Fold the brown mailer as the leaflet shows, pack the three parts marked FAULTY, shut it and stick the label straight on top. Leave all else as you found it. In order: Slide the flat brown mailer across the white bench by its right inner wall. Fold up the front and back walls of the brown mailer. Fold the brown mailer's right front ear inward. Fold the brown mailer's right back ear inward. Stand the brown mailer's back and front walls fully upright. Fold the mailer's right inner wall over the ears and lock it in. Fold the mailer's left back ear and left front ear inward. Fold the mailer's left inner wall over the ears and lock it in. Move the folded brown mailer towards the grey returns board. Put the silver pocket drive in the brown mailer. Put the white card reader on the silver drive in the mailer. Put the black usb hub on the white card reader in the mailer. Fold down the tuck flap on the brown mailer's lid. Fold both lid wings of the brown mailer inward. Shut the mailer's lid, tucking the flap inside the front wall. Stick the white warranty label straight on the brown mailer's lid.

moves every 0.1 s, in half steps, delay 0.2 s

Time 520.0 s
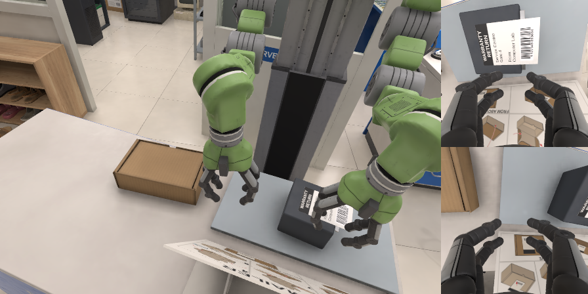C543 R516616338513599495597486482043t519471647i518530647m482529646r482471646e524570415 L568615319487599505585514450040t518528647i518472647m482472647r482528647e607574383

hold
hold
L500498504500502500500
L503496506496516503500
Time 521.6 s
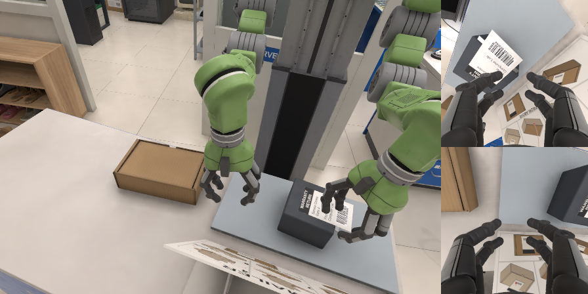C543 R516616338513599495597486482043t519471647i518530647m482529646r482471646e524570415 L572614322482598502522506403040t518528647i518472647m482472647r482528647e612574389

L510496508492540502500
L507496508491542504500
L507498508493542505500
L507496508493542505500
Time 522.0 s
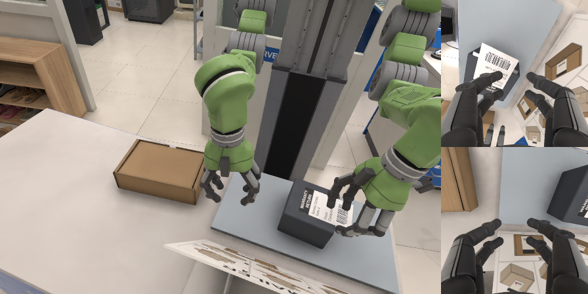C543 R516616338513599495597486482043t519471647i518530647m482529646r482471646e524570415 L573613323480598502492500400040t518528647i518472647m482472647r482528647e613574391

L509496509492542502500
L509496509492542502500
L509496509491540504500
L507496508493540505500
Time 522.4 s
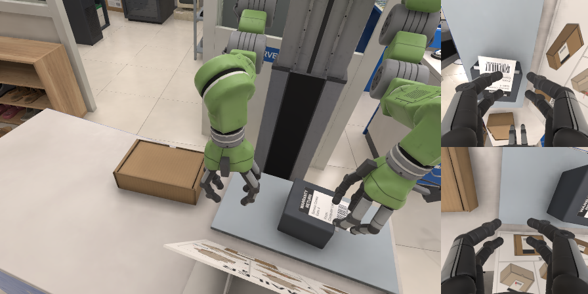C543 R516616338513599495597486482043t519471647i518530647m482529646r482471646e524570415 L574612325479598502462494408040t518528647i518472647m482472647r482528647e614573393

L508496507494542503500
L508496507492542502500
L507496508491542504500
L507494508491542504500
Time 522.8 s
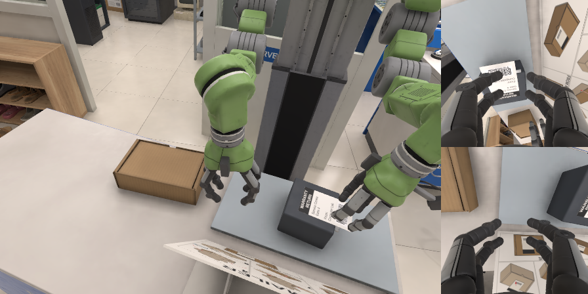C543 R516616338513599495597486482043t519471647i518530647m482529646r482471646e524570415 L576612326477597504437488423040t518528647i518472647m482472647r482528647e616572394

L509496509494540503500
L510496508493540505500
L507496508491542504500
L507496508491542504500
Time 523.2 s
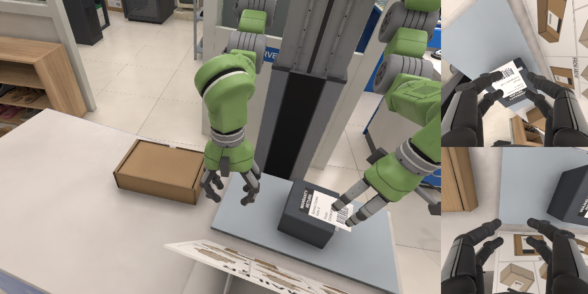C543 R516616338513599495597486482043t519471647i518530647m482529646r482471646e524570415 L578611327475597505416481450040t518528647i518472647m482472647r482528647e617571395

L507496508492542502500
L507496508494540503500
L507496508493540505500
L508496507491542504500
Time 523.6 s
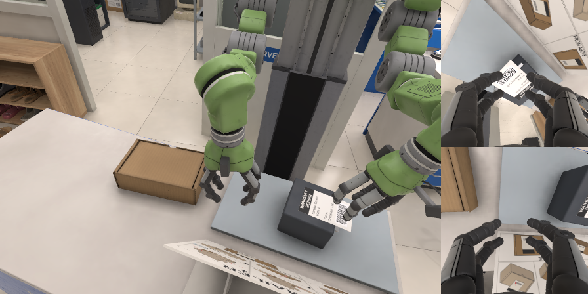C543 R516616338513599495597486482043t519471647i518530647m482529646r482471646e524570415 L579610329474596508405476478040t518528647i518472647m482472647r482528647e617569396

L508496507491542504500
L507496508492542502500
L507496508492542502500
L507496508491542504500
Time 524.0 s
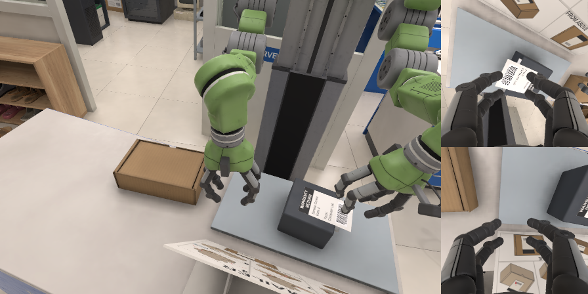C543 R516616338513599495597486482043t519471647i518530647m482529646r482471646e524570415 L580610330474596510404474509040t518528647i518472647m482472647r482528647e618568396

L509502509493540505500
L508520507496536511500
L509536505498528515500
L505530503500516512500
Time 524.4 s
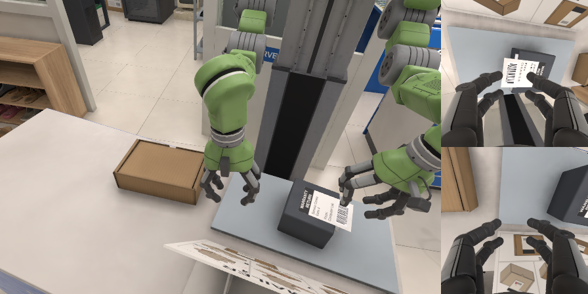C543 R516616338513599495597486482043t519471647i518530647m482529646r482471646e524570415 L581611331473595512411470534040t518528647i518472647m482472647r482528647e619567397

hold
hold
L501498503500500500500
hold
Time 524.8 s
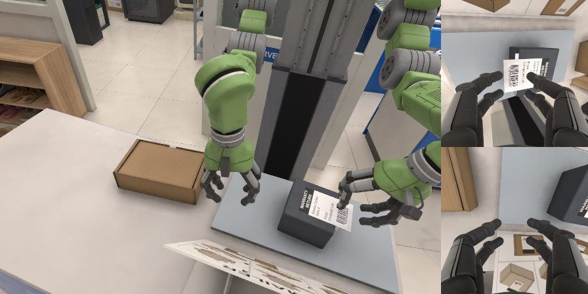C543 R516616338513599495597486482043t519471647i518530647m482529646r482471646e524570415 L582615331469594515415466540040t518528647i518472647m482472647r482528647e620568397

hold
L501514498
L502530496500502500500
L500536500
L498532504
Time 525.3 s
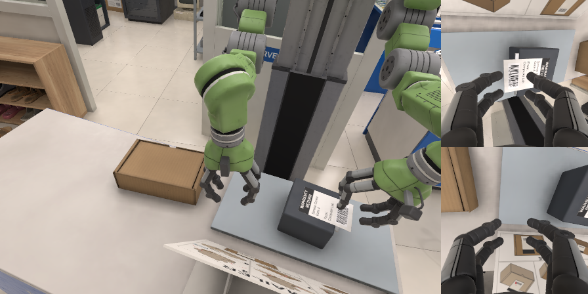C543 R516616338513599495597486482043t519471647i518530647m482529646r482471646e524570415 L582618331469594515415465540040t518528647i518472647m482472647r482528647e620569396

L488520509
L479508513
L476496514
L479490513
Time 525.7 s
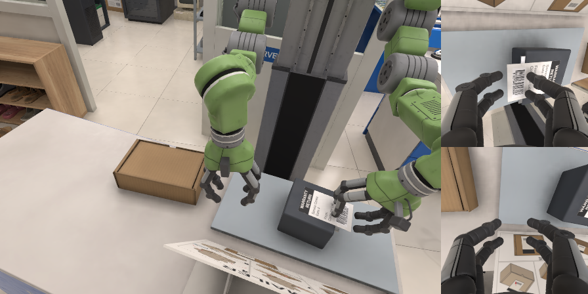C543 R516616338513599495597486482043t519471647i518530647m482529646r482471646e524570415 L581623331469594515415465541040t518528647i518472647m482472647r482528647e619571397

L485484510
L492478507
L494474503
L494476503
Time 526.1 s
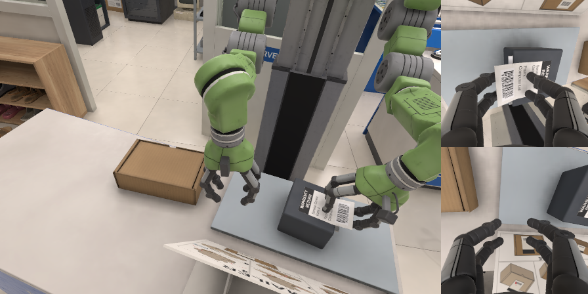C543 R516616338513599495597486482043t519471647i518530647m482529646r482471646e524570415 L577620334469594515415466541040t518528647i518472647m482472647r482528647e619571398

L495484504
hold
hold
hold
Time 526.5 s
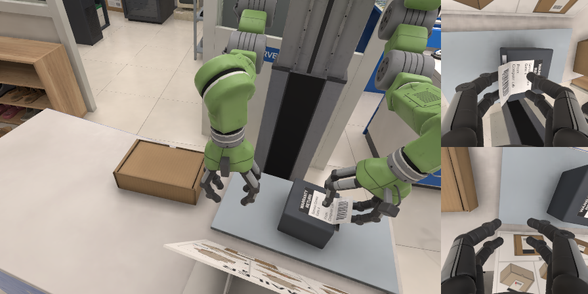C543 R516616338513599495597486482043t519471647i518530647m482529646r482471646e524570415 L576617334469594515415466541040t518528647i518472647m482472647r482528647e618570398

L502498501t500495500i500505500m500506500r500495500
L504498500
L504498500t500495500i500505500m500506500r500495500
L504498502t500495500i500505500m500506500r500495500
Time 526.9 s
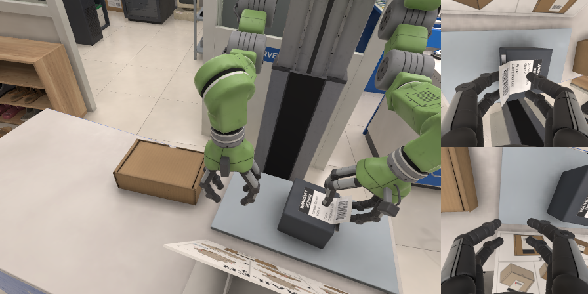C543 R516616338513599495597486482043t519471647i518530647m482529646r482471646e524570415 L576617334469594515415465541035t518525647i518474647m482475647r482526647e618570397

L504498502t500495500i500505500m500506500r500495500
L504498500t500495500i500505500m500506500r500495500
L504498500t500495500i500506500m500506500r500495500
Lt500495500i500505500m500506500r500495500
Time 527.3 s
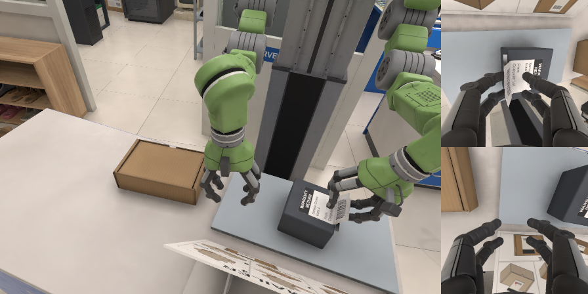C543 R516616338513599495597486482043t519471647i518530647m482529646r482471646e524570415 L576617334469594515415465541022t518519647i518480647m482482647r482520647e618569397

L504498500t500495500i500506500m500506500r500495500
Lt500495500i500506500m500506500r500495500
L504496500t500495500i500506500m500506500r500495500
Lt500495500i500506500m500506500r500495500
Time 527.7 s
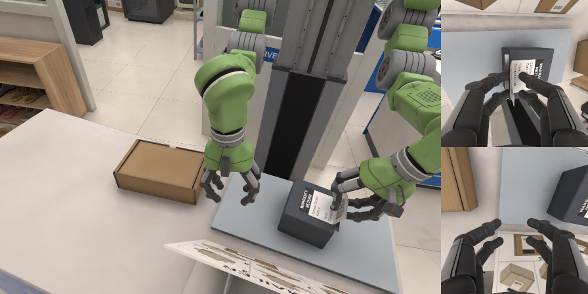C543 R516616338513599495597486482043t519471647i518530647m482529646r482471646e524570415 L577617333469594515415465541010t518512647i518487647m482489647r482514647e619569397

Lt500495500i500506500r500495500
Lt500496500i500505500r500495500
Lt500498499i500503498m500504498r500497498
Lt500494497i500509495m500511495r500491496
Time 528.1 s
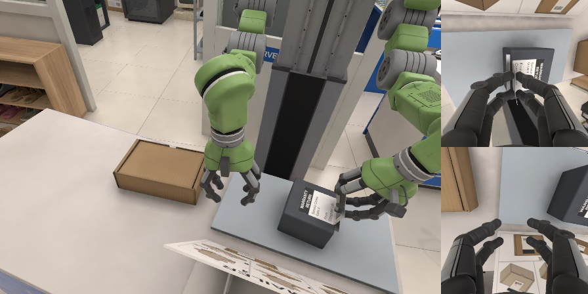C543 R516616338513599495597486482043t519471647i518530647m482529646r482471646e524570415 L578616333469594515415465541000t518507647i518493648m482494648r482509647e619569397

Lt500490495i500515492m500517491r500486493
Lt500489494i500517492m500518491r500484492
Li500516492
hold
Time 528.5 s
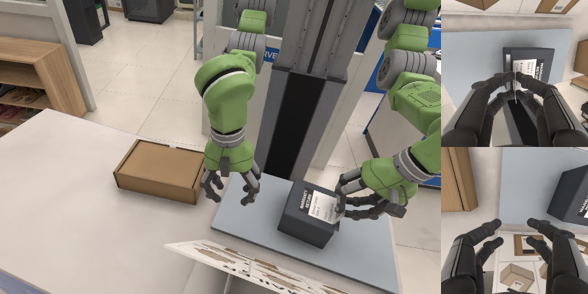C543 R516616338513599495597486482043t519471647i518530647m482529646r482471646e524570415 L578617333469594515415465541000t518506646i518494646m482495647r482507646e619569397

L499496502498500499500
L493482505497500494500
L486468508494500490500
L483460511492500486500
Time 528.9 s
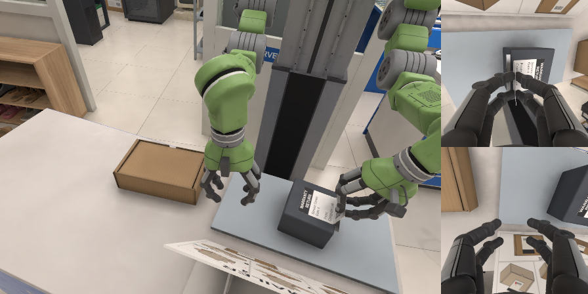C543 R516616338513599495597486482043t519471647i518530647m482529646r482471646e524570415 L578616333470594515415466541000t518506646i518494646m482496647r482507646e618569397

L480458512490500485500
L476454514484500484500
L474452518478498486500
L476452519475498488500
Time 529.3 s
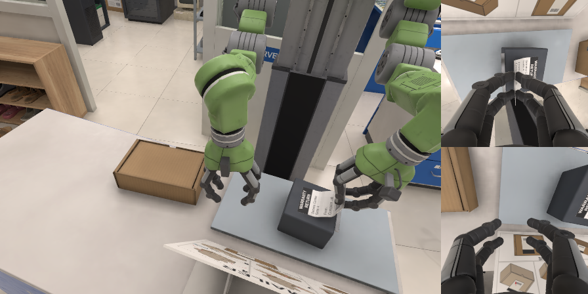C543 R516616338513599495597486482043t519471647i518530647m482529646r482471646e524570415 L574608335479597508412478543000t518506646i518494646m482496646r482507646e616565400

L477454517472498489500
L479460518469498490500
L481466514469498490500
L488480509481498494500
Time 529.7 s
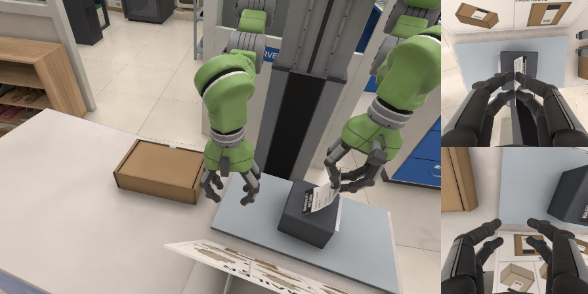C543 R516616338513599495597486482043t519471647i518530647m482529646r482471646e524570415 L569599337488599489410494544000t518506646i518494646m482496646r482507646e615565406

L495492504
hold
hold
hold
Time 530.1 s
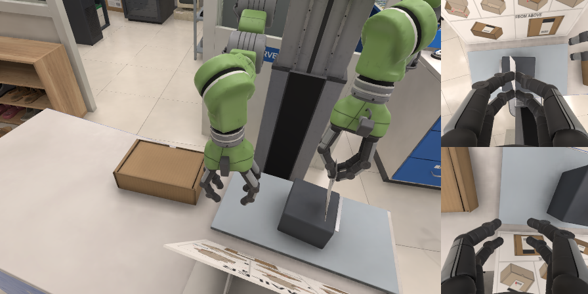C543 R516616338513599495597486482043t519471647i518530647m482529646r482471646e524570415 L567595338492597477410503543000t518506646i518494646m482496646r482507646e615565409

hold
B500495500
B500488500
B500478500
